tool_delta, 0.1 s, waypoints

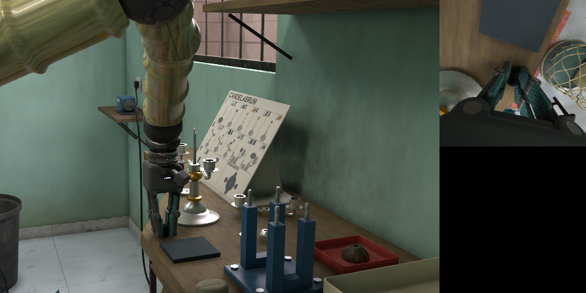R -119 415 1149, 0 100 0, -92 0 -40, 18. Camera 1259, 0 20 98, 100 -1 0

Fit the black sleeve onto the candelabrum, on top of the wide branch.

R493490416500500481495
